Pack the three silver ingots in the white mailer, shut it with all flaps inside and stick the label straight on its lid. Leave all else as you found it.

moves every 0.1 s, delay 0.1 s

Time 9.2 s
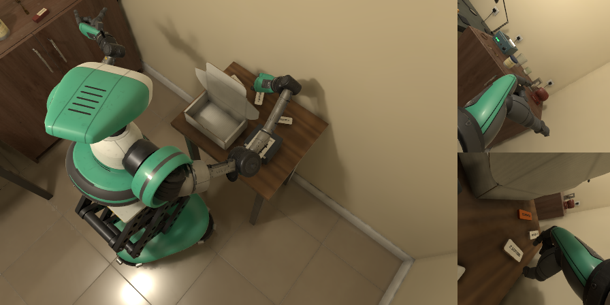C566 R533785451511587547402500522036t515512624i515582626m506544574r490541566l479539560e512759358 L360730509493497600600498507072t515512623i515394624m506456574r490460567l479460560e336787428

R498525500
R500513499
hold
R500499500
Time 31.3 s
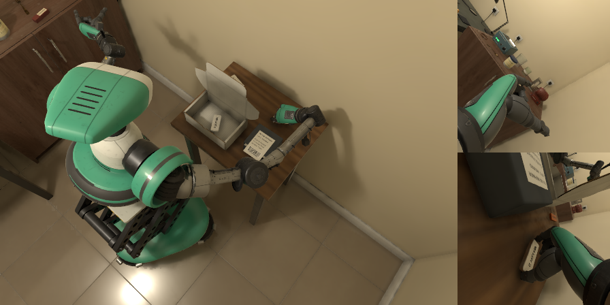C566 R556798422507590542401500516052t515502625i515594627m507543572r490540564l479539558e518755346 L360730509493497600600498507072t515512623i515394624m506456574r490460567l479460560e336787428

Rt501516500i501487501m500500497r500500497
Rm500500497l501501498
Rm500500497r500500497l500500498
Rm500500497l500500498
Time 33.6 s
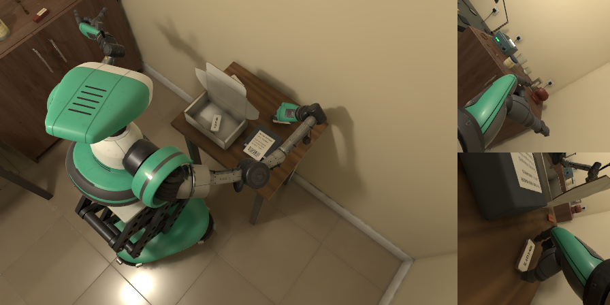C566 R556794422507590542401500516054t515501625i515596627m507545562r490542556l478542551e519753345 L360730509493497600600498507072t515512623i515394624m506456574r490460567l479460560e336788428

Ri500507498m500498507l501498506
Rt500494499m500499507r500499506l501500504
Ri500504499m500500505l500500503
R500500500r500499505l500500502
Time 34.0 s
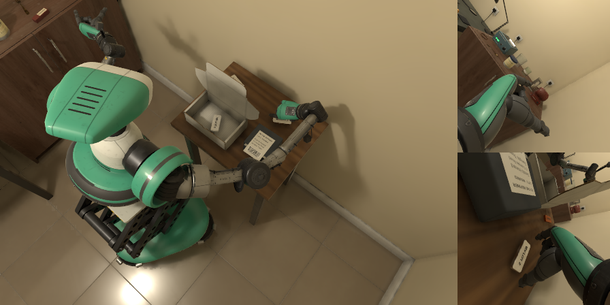C566 R556791422507591542401500516070t515489623i515603624m507543570r490541561l478540556e519753345 L360730509493497600600498507072t515512623i515394624m506456574r490460567l479460560e336788428

Rm500501502r500500502
R500502500r500500502l501500501
R500506500t500499500l501500501
R499507500
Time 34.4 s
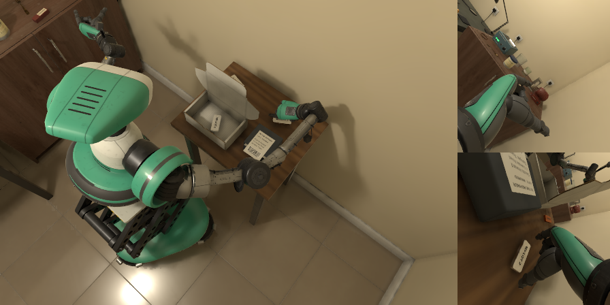C566 R556791422507590542401500516070t515488623i515604624m507544574r490540565l478540558e519753345 L360730509493497600600498507072t515512623i515394624m506456574r490460567l479460560e336788428

R499504500l500499501
hold
hold
hold
R500506499
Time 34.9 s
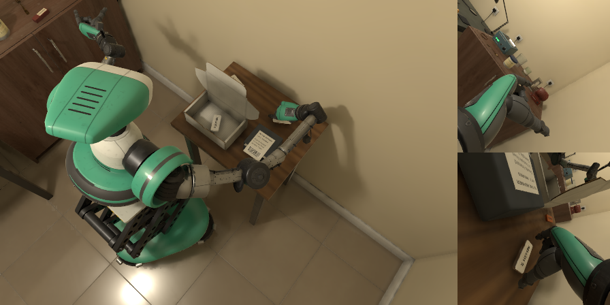C566 R556793422507591542401500516071t515488623i515604624m507544574r490540566l478539559e519753345 L360730509493497600600498507072t515512623i515394624m506456574r490460567l479460560e336788428

R500512499t500503501i500499500
R500514500t500506502i500495502r500500499
R500511501t500503501i500498501r501500500
R500508500t500505501i500497500
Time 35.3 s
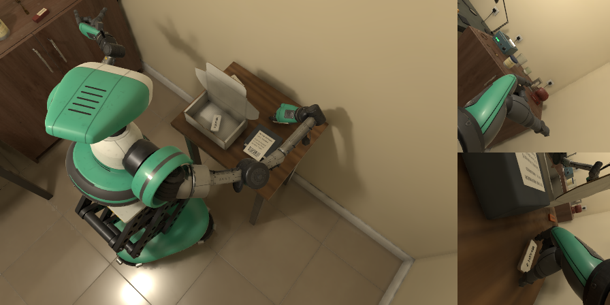C566 R556797422507591542401500516065t515492624i515600626m507544574r490540566l478539559e518754345 L360730509493497600600498507072t515512623i515394624m506456574r490460567l479460560e336788428

R500505499t500504500
R500502500t500504500i500499499r499500500
R500502500t500504500i500506499
Rt501505500
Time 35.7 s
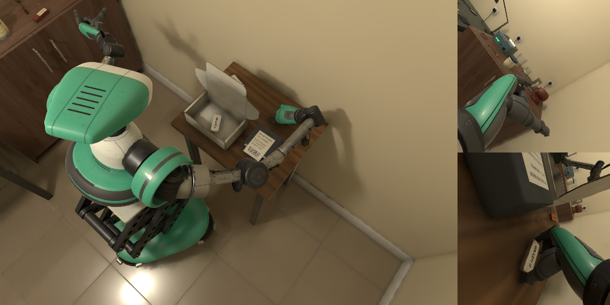C566 R556799422507590542401500516060t514495624i515596626m507544574r490540566l478539559e518755346 L359730509493497600600497507072t515512623i515394624m506456574r490460567l479460560e336787428

Rt501505500
Rt501506500
Rt501507500
Rt501507501
Rt502508501
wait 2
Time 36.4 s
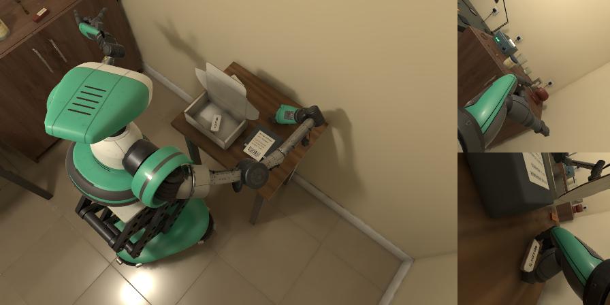C566 R556799422508590542401501516055t513502624i515600625m507544574r490540566l478539559e518755345 L360730509493497600600498507072t515512623i515394624m506456574r490460567l479460560e336788428

Rt502505501i501498501
Rt502512501i501491502m500500498r500501498l501500498
Rt503519500i501484503m500500497r500500497
Rt503519500i501484503m500500497l501501497
Ri501484502m500500497r500500497
Rm500500497r500500497l501500498
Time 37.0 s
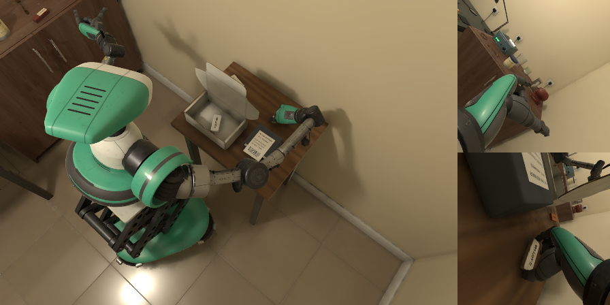C566 R556799422507590542401500516050t513505625i515597626m507544571r490540563l479540557e518755345 L359730509493497600600497507072t515512623i515394624m506456574r490460567l479460560e336788428

Rt502517499m500500497r500500497l500500498
R500502500t501509500i500493501m500500499r500500499l500500499
R500501499t501500500i501500500m500500502r500500502l500500501
R500496499500500500500t500499500i500501500r500500502
R500489499t500498500i500501500
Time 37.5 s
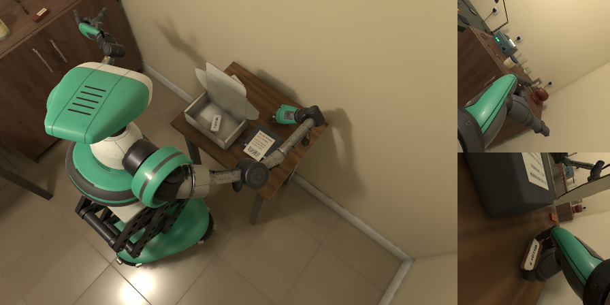C566 R556799422507590542401500516050t513505625i515597626m507544569r490540561l479540555e518755345 L359730509493497600600498507072t515512623i515394624m506456574r490460567l479460560e336788428

R500482500t500498500i500501500
R500480500t500497500i500502499
R500484501t501486499i500504499m500500502r500500502l500500502
Rt502486498i501506498m500500503
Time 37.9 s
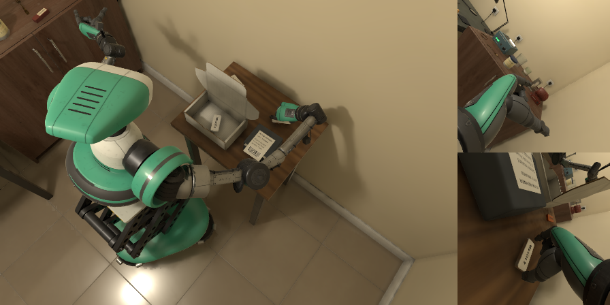C566 R556793422507590542401500516054t513502625i515598626m507544570r490540563l479540556e519754345 L360730509493497600600498507072t515512623i515394624m506456574r490460567l479460560e336788428

Rm500500503r500500502
R499500500i500505498r500500502l500500502
hold
Rt500499500m500500501
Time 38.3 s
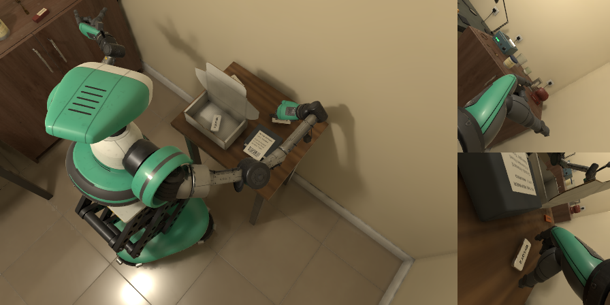C566 R556791422507590542401500516069t515489623i515601625m507544573r490540565l478540558e519753345 L360730509493497600600498507072t515512623i515394624m506456574r490460567l479460560e336788428

hold
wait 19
R500503500
R500507500
hold
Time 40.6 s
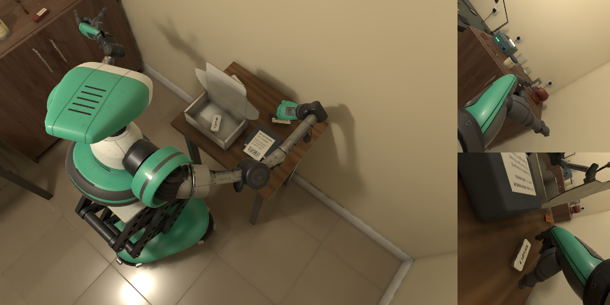C566 R556791422507590542401500516070t515488623i515601625m507544574r490540566l478540559e519753345 L360730509493497600600498507072t515512623i515394624m506456574r490460567l479460560e336788428

R500502499
R500500499500499500500
hold
hold
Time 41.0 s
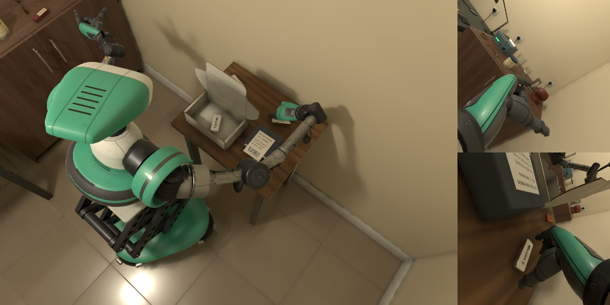C566 R556793422507590542401500516070t515488623i515601625m507544574r490540566l478540559e519754345 L360730509493497600600498507072t515512623i515394624m506456574r490460567l479460560e336788428

hold
hold
R500499500
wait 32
R500507500
R500515500t500503501i500501500
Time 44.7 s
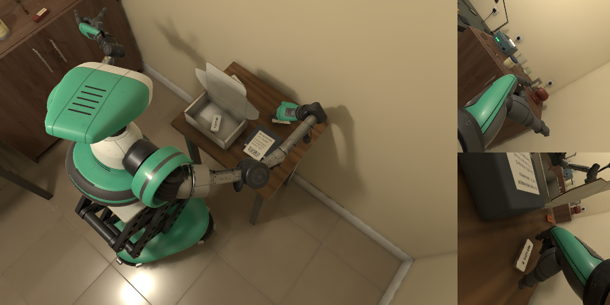C566 R556793422507590542401500515071t515488623i515602625m507544574r490540566l478540559e519753345 L360730509493497600600498507072t515512623i515394624m506456574r490460567l479460560e336788428

R500516500
R500512500t500508501i500497500
R500508500t500508501i500495501
R499506500t500507500i500494500
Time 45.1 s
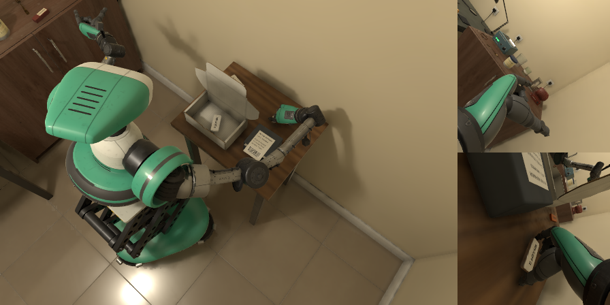C566 R556799422507590542401500515064t515494624i515600625m507544574r490540566l478540559e518755346 L360730509493497600600498507072t515512623i515394624m506456574r490460567l479460560e336788428

Rt501507500i500493500
R500504500t502507501
Rt502508501i501491501
Ri501491501
Ri501496501
